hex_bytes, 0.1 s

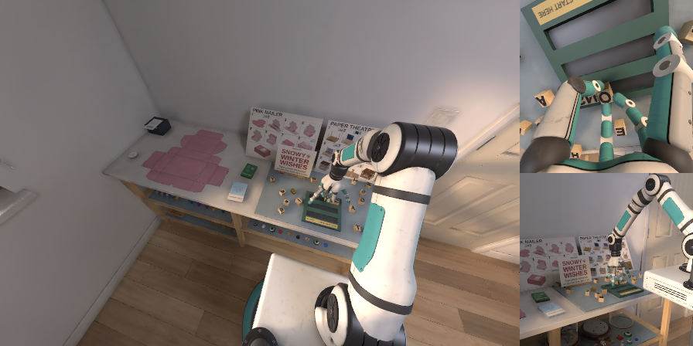R 349 779 459, 1 99 -15, -2 15 99, 24, tips 0 -19 147, 96 -31 141, 11 15 147, -13 18 147, -96 -31 142. Base. Camera 828, 0 78 62, 100 0 0

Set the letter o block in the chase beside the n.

8018157FF800800800F16800800800800800800800800800800800800800800800800800800
